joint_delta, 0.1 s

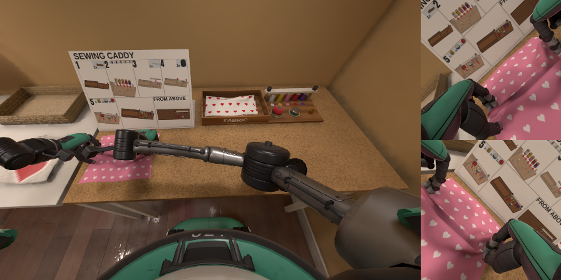R joints 56 -12 -81 78 13 -84 72, 414 228 815, 0 0 -100, 98 21 0, 0, tips 16 34 124, 22 45 124, 7 45 125, -10 43 56, -22 42 51. L joints 48 100 -75 115 60 -21 29, 405 425 816, 2 0 -100, -99 13 -2, 26, tips 15 -16 125, 24 -58 126, 6 -57 126, -10 -40 66, -22 -39 60. Torso joints 253. Base. Camera 125 -3 1294, 57 -2 -82, -4 -100 0

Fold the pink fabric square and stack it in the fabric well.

R499500499497499502500500t502521493i498492496m498492495r500500500l500500500 L499494500494502499496481t500498500i500508499m500506499r500500499l501500499 B500500500
